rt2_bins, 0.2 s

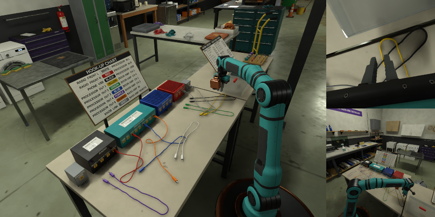R 368 -640 56, 1 0 -100, -92 39 -1, 17. Base. Camera 362 738 815, 27 -78 -57, -96 -29 -5

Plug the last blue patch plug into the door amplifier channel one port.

0 128 128 125 128 128 128 215 128 128 128
